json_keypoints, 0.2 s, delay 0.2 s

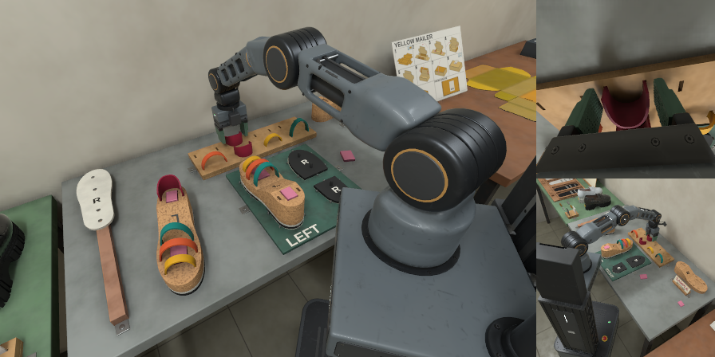R 536 -396 44, -1 0 -100, -72 -69 0, 70. Base. Camera 203 361 555, 21 -72 -66, -97 -24 -5
{"arm": {"points": [537.2, -396.7, 164.3, 568.8, -365.2, 44.3, 504.0, -427.1, 44.4]}, "base": [0.0, 0.0, 0.000]}

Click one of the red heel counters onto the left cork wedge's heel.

{"arm": {"points": [536.4, -396.8, 154.5, 568.4, -364.9, 34.6, 503.6, -426.8, 34.4]}, "base": [0.2, 0.0, 0.000]}
